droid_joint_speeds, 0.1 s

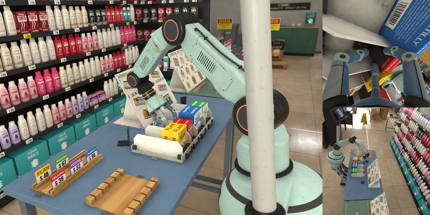R joints 17 41 86 -12 79 163, 384 -180 76, -58 -7 -81, -81 -7 58, 42, tips 0 -28 146, 27 12 146, -27 13 146. Torso joints 279. Base. Camera -170 755 565, 50 -79 -35, -85 -53 -3

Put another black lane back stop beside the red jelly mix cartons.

[-0.01, 0.02, -0.08, 0.01, 0.06, -0.01, 0.63, 0.000, 0.000, 0.000, -0.002, 0.016, 0.002, -0.013, 0.027, 0.005, 0.000, 0.000, 0.000, 0.00]
